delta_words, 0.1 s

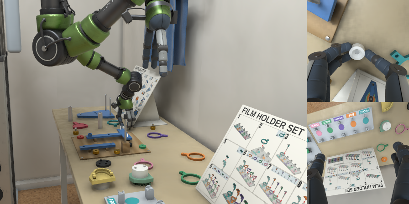R 9 89 802, -1 100 0, -21 -1 98, 126, tips 0 -75 146, 12 74 147, -12 74 147. L -124 468 1553, 4 100 -4, -72 5 70, 24, tips 0 21 145, 12 -20 146, -12 -20 146. Base. Camera 481, 1 22 98, 100 -3 0

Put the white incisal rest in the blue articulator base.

R right 0t500500500i500500500m500500500 L right 0 close 18t500482492i500515494m500515494 B500500500
